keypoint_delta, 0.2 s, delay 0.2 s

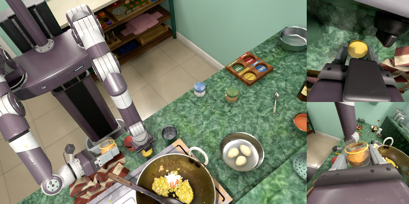R -286 764 373, 73 27 63, 67 -43 -61, 63. L -206 1036 478, 0 100 0, -80 0 -60, 57. Base. Camera 1050, -13 80 59, 99 16 0

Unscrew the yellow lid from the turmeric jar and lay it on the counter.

R500500500505496496494503505 L499503501485500487515500510 B500500500
